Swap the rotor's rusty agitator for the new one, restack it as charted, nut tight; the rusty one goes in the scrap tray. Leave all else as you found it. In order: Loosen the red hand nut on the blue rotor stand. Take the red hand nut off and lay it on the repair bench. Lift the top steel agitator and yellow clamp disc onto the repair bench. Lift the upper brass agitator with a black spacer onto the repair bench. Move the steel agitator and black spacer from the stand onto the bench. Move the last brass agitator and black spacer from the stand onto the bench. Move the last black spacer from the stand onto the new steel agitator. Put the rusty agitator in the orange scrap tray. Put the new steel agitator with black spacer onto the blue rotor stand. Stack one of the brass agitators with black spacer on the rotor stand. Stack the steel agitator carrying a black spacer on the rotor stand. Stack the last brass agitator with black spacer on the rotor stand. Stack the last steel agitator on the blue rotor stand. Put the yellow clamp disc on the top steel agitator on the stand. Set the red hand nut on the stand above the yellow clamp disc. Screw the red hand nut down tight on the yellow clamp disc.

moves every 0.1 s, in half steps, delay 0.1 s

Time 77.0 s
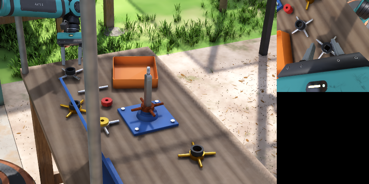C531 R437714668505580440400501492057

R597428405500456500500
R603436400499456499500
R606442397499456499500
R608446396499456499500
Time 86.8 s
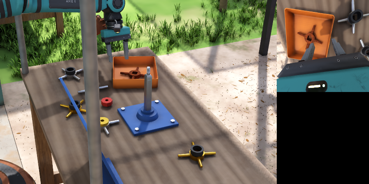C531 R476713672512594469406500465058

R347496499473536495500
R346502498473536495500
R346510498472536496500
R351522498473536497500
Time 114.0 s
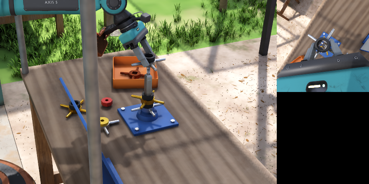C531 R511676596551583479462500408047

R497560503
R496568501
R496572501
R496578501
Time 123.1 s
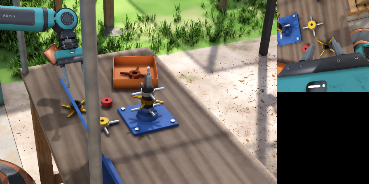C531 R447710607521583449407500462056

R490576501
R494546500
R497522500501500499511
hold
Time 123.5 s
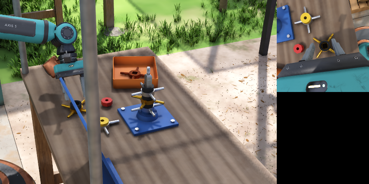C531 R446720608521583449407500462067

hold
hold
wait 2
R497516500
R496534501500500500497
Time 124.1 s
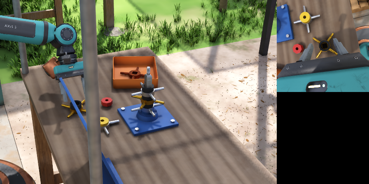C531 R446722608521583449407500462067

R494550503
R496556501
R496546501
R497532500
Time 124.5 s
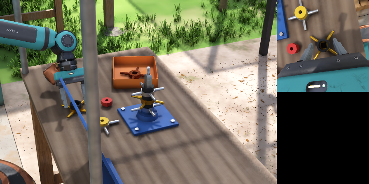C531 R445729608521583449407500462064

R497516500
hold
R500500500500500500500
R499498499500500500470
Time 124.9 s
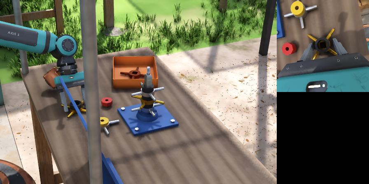C531 R445731608521583449407500462064

hold
hold
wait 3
R497486500
R500470500
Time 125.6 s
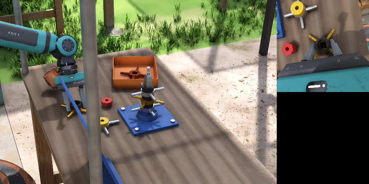C531 R445731608521583449407500462047

R504436499
R511404498
R523380495
R540370493
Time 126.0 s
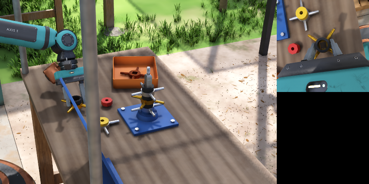C531 R446722608521584449407500462047

R558374490
R574380486
R586390484
R597398481
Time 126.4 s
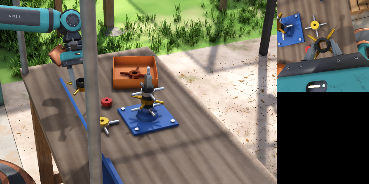C531 R456702606521584450407500462047

R606406479
R611414479
R616422478
R618428478
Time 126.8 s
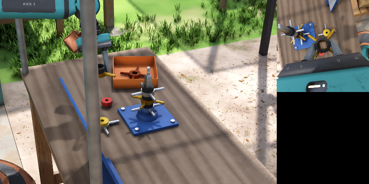C531 R473688603520584450407500462047

R623432477
R624436476
R626444477
R623456477
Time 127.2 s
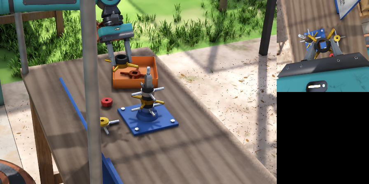C531 R493677599520584449407500462047

R603480482
R576500485
R543508490
R519506497499498499500
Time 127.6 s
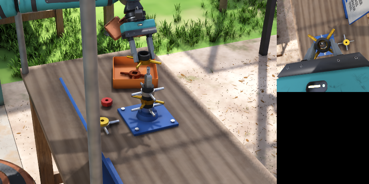C531 R510675595521584449407500462047

hold
hold
hold
hold
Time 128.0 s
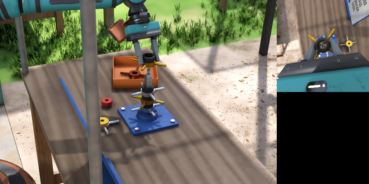C531 R511676595521583449408500462047

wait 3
R496494501
hold
hold
R497520503
R497546503
R497564503
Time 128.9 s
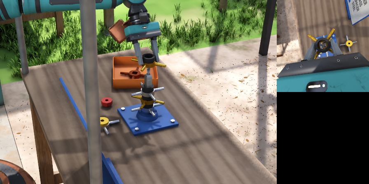C531 R511679596521583449408500462047

R496568501
R496570501
R496570501
R497560500
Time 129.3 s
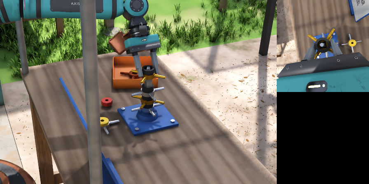C531 R510691596521583449408500462047

R497544500
R497526500
hold
hold
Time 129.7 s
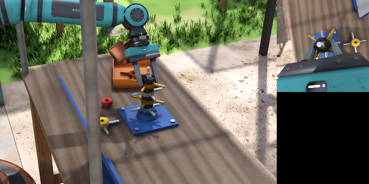C531 R511697595521583449408500462047

hold
R497498503500502500511
hold
hold
R497498500500500500500
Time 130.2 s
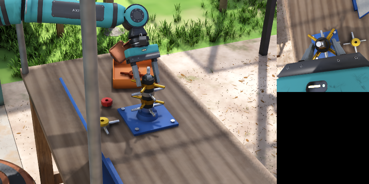C531 R510697596521583449407500462058

R497494500
R497472500
R497446500500498500500
R493412498500492500500
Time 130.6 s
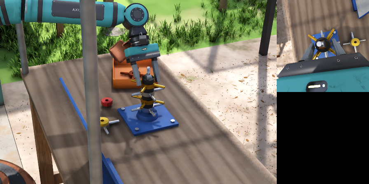C531 R510694596521583449408500462058

R487390495500484500500
R461398487500474500500
R434422479500468500500
R409464469499464499500
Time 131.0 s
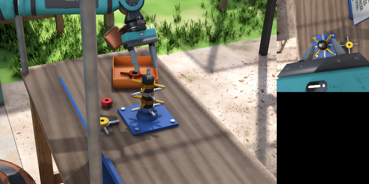C531 R504678594528584453414500449058

R394504464499464499500
R390538463500462500500
R390562466500462500500
R397578467500460500500
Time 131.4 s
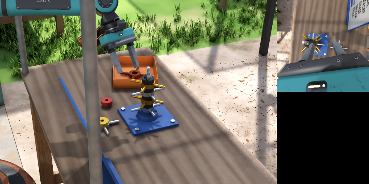C531 R487684588537583459427500432058

R408592471500460500500
R420604475500460500500
R434616482501462501500
R450622487501462501500
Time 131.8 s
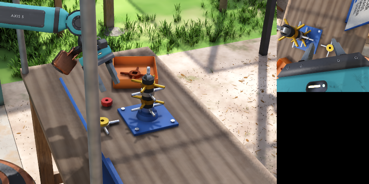C531 R476698584545583467441500419058

R464624493501464501500
R478608496500468500500
R486586499500476500500
R492552500500484500500
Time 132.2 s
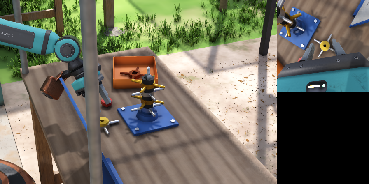C531 R472717584550583476457500410058

R496526501500492500510
R497508500
hold
hold
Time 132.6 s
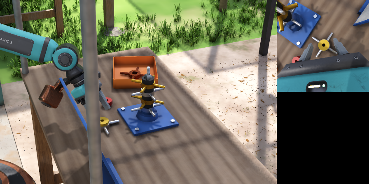C531 R471720584551583478461500408068

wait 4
R499498499
hold
hold
R500514500
R500532500500500500497
R499550499
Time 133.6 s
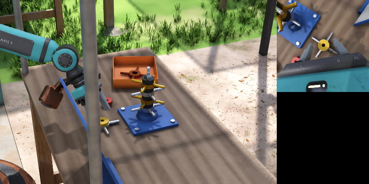C531 R472722583551583478460500408065

R499556499
R497546500
R497532500
hold
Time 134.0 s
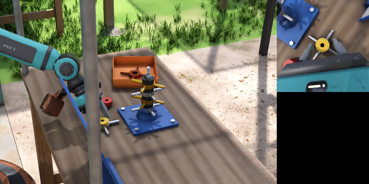C531 R472730583551583478461500408065

hold
hold
R500500500501500499470
hold
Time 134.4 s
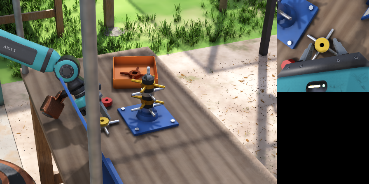C531 R472731583551583478461500408062

hold
R497498500500500500500
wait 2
R497486500
R497470500
R500434500
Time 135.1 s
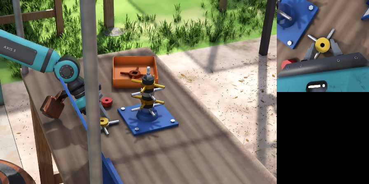C531 R472731583551583478461500408047

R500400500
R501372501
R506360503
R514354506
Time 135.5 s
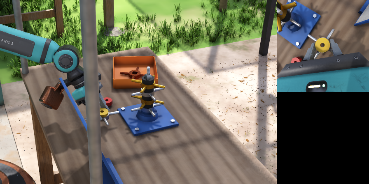C531 R472716583550584478461500408047

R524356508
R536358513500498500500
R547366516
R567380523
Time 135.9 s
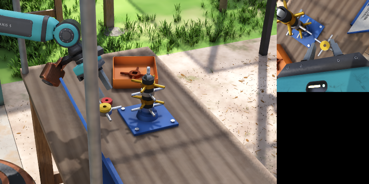C531 R477691585550584479461500408035

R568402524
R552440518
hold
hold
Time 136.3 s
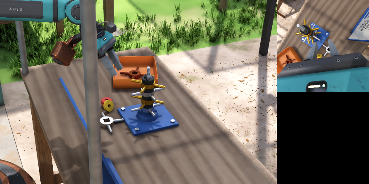C531 R486679588550584479461500408035

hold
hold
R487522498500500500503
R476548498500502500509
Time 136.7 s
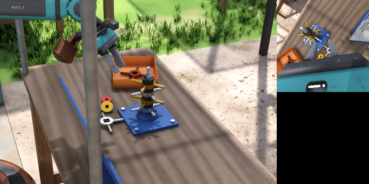C531 R487678588550584479461500408037

R462580497500504500500
R453604497500504500506
R453620497500504500500
R456630497500504500506
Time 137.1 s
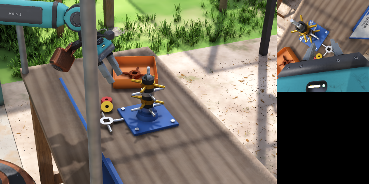C531 R481691588550584478460500409050

R465632497500506500500
R470630497500506500503
R482614498
R487590498
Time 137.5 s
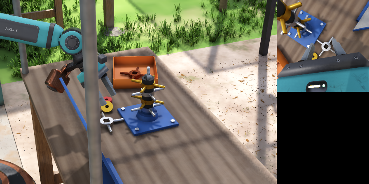C531 R476713587550583476457500410059

R493556498500502500500
R496528498500502500509
hold
R499500501500500500500
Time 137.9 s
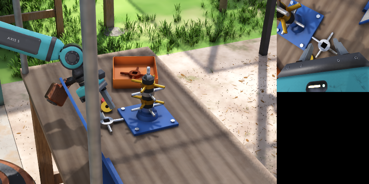C531 R475722587550583475456500410068

hold
hold
hold
R499510499
R499524499500500500497
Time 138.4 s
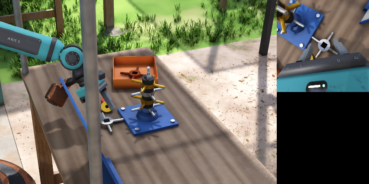C531 R475722587549583476456500410068

R499540499
R497546500
R497538500
R497526500
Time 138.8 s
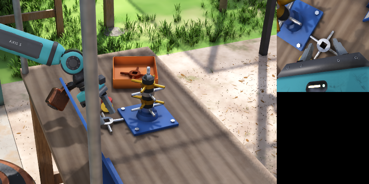C531 R475729587549583476456500410065

hold
hold
hold
R499498501500502500470
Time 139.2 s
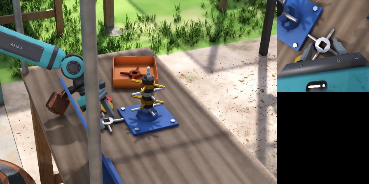C531 R475731587549583476456500410065

hold
hold
R499498499
hold
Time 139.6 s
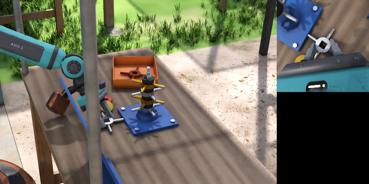C531 R475731587549583475455500411047

hold
R499486499
R497470500
R499436501500498500500
R499404501
R501378501500496497500
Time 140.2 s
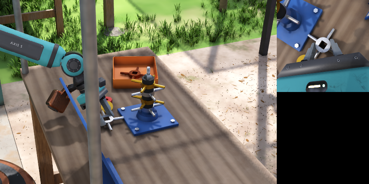C531 R475726587549584475456500410047

R504364502
R511360503500496497500
R520360506500496500500
R529364508500496500500
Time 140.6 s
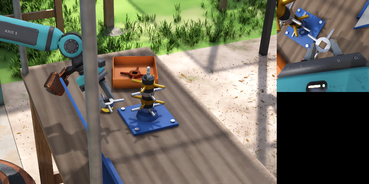C531 R476705587550583477457500410047

R541366512
R555374515499496499500
R570384520
R588402525499496499500
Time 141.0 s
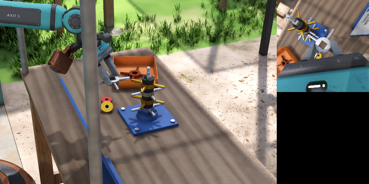C531 R483685589550584477459500409047

R605422529
R616444532500496497500
R616464532500496497500
R591494525
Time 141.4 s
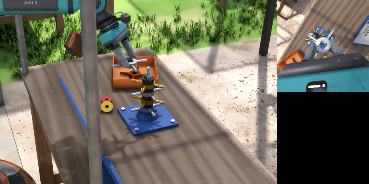C531 R503672594550584478461500408047

R562516517
R531520510
R511512506
R503504503500498500500
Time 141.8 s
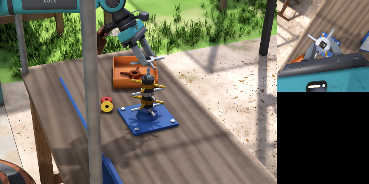C531 R511675596551583479462500408047

hold
hold
hold
hold
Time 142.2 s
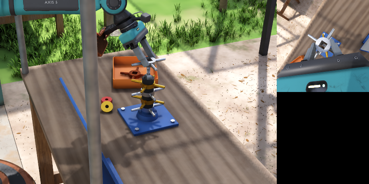C531 R511676596551583479462500407047

R496514501
R496534501500502500500
R497552503
R497558503
R499552501
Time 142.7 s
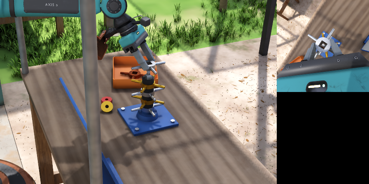C531 R511681596551583479462500408047

R496544501
R497526500
hold
hold
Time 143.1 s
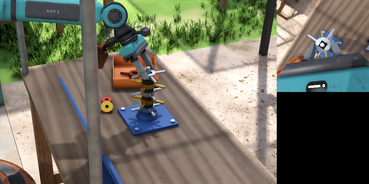C531 R511689596551584479461500408047

hold
R497498500500500500510
hold
hold
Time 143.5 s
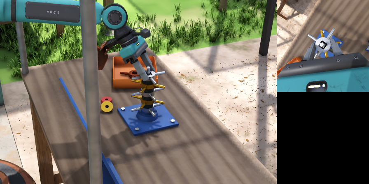C531 R511689596551584479461500408057

hold
R497494500
R497474500
R496452501500502500500
R483438505503510503500
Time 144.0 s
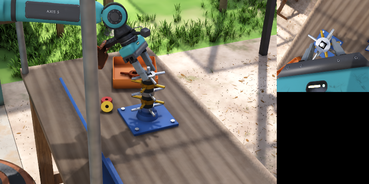C531 R511686596551584479461500408057

R464440508505522509500
R433464516511538517500
R403496524513552523500
R383526529519560526500
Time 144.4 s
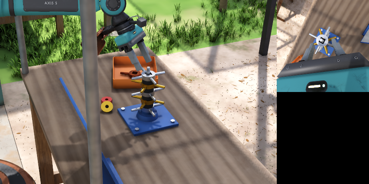C531 R503680598540588475446501416057

R375548533522564526500
R378566533526566525500
R390584531527568524500
R407602529529568522500
